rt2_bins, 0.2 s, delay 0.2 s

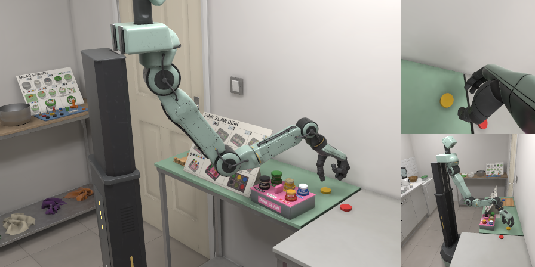R 744 -123 87, 0 0 -100, 97 -23 0, 50, tips 20 21 148, 30 91 150, 8 91 150, -14 49 80. Base. Camera -447 -1449 891, 39 86 -33, 90 -43 -4

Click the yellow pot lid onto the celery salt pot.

0 131 139 110 128 128 128 144 128 128 128 128 128 128 128 128 128 128 128 128 128 128 128
